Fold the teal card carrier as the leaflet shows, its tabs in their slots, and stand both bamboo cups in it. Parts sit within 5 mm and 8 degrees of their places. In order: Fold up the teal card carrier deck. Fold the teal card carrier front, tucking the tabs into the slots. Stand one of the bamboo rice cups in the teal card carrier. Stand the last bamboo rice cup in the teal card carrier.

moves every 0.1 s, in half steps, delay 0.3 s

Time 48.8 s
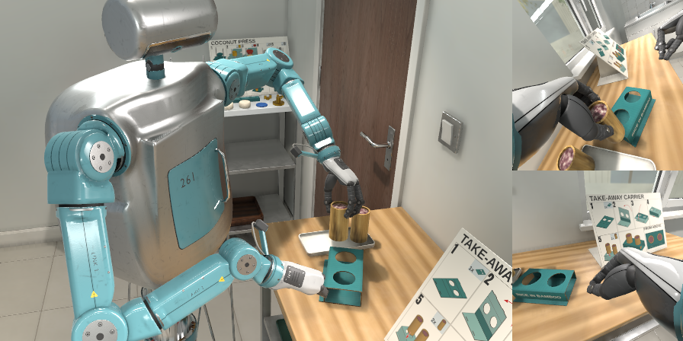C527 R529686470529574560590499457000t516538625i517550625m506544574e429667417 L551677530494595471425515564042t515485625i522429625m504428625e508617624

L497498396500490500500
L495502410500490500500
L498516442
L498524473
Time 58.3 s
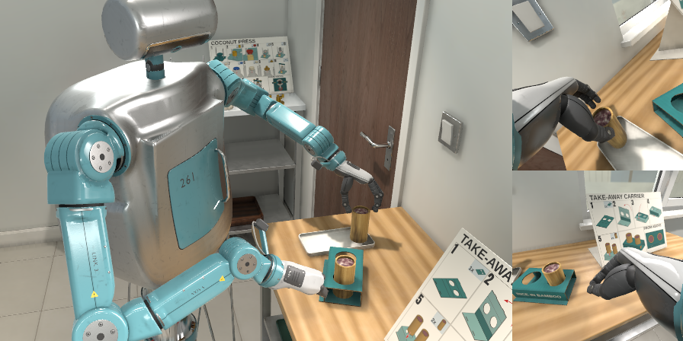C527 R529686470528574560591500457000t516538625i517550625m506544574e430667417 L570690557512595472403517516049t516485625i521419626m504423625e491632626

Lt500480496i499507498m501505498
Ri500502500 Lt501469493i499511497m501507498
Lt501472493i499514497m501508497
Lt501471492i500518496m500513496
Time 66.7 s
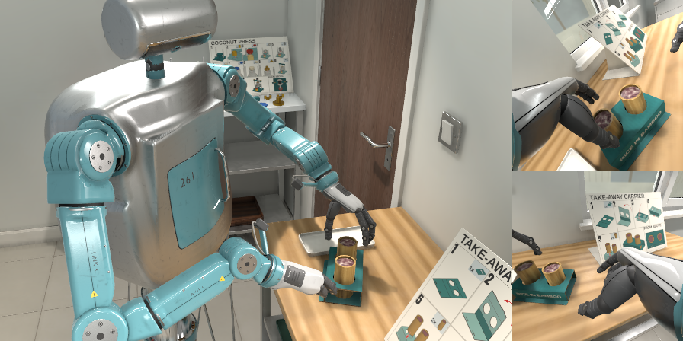C527 R529686470528574560591500457050t515502624i515591626m506544574e430667417 L554684519502597474412514545083t515503625i521404626m504404626e504646611

L496472575500498502500
L495482563e497378553
L496490542e500404533
L496492534500502500500e482450522
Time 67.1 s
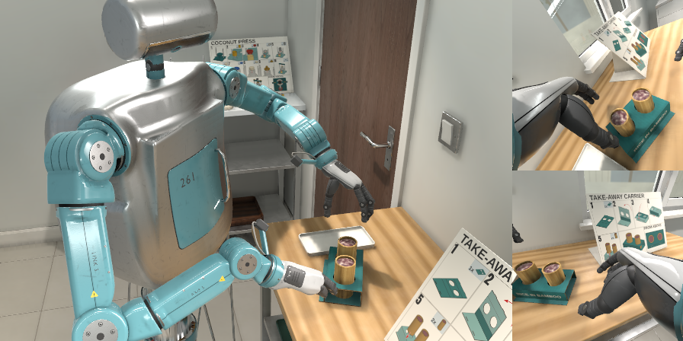C527 R529686470528574561591500458050t515502624i515591626m506544574e430667417 L554674531502597474411514544083t515503625i521404625m504404626e504627623

L498492534e461496517
L498490541
L499490545
L497492536
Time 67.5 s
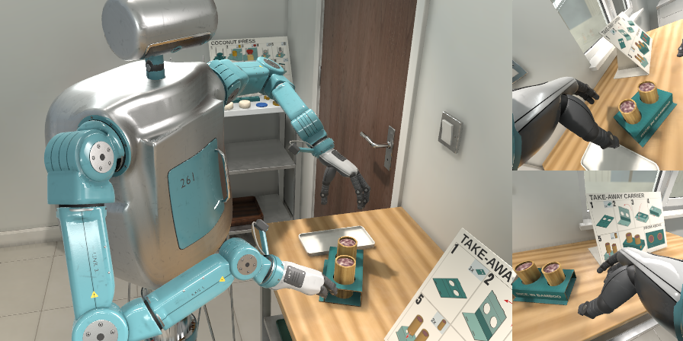C527 R529686470528574561591500457050t515502624i515591626m506544574e430667417 L553672539502597474412514545083t515503625i521404625m504404626e500615629

L499496522e470512505
L500498510e486512499
hold
hold
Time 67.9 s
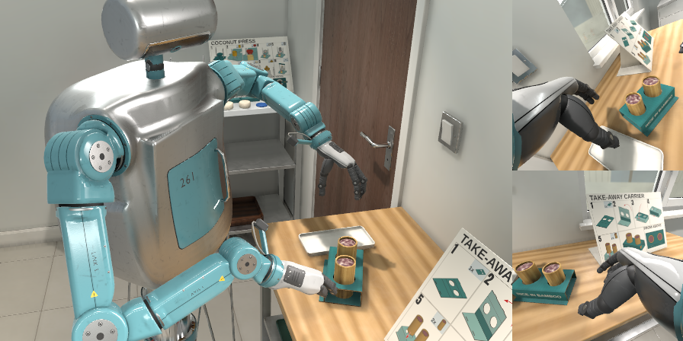C527 R529686470528574560591500457050t515502624i515591626m506544574e430667417 L552670547502597474412514545083t515503625i521404625m504404626e490619631

hold
hold
hold
hold
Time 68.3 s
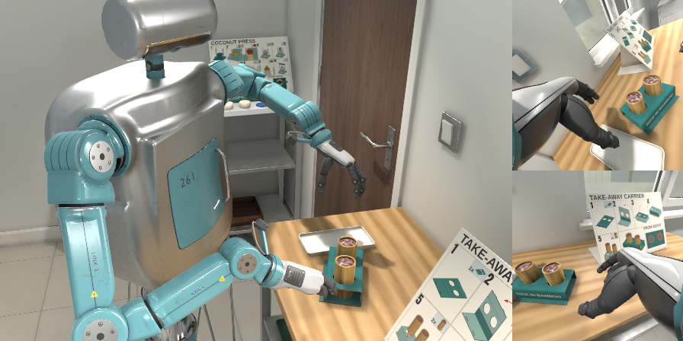C527 R529686470528574560591500457050t515502624i515591626m506544574e430667417 L552670547502597474412514545083t515503625i521404625m504404626e489619631

hold
hold
hold
hold
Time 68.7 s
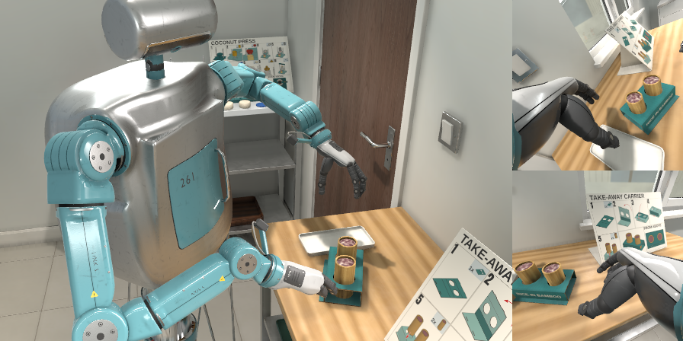C527 R529686470528574560591500457050t515502624i515591626m506544574e430667417 L552670547502597474412514545083t515503625i521404625m504404626e489619631

hold
hold
hold
hold
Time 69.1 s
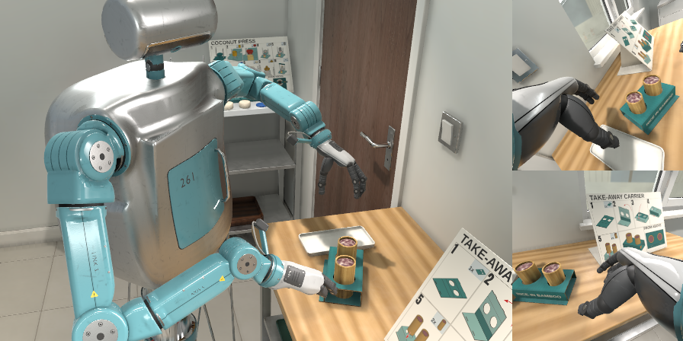C527 R529686470528574560591500457050t515502624i515591626m506544574e430667417 L552670547502597474412514545083t515503625i521404625m504404626e489619631

done
